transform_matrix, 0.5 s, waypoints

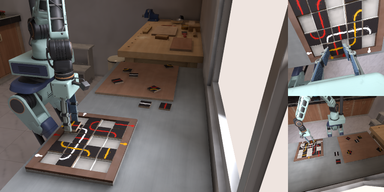R 350 -395 74, -1 1 -100, 6 -100 -1, 54. Base. Camera 761 -1087 573, -17 88 -45, 98 19 2
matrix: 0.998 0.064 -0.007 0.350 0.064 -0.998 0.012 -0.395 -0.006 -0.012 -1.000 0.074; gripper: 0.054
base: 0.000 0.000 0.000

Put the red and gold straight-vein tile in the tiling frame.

matrix: 1.000 0.015 -0.004 0.342 0.016 -1.000 0.004 -0.422 -0.004 -0.004 -1.000 0.059; gripper: 0.048
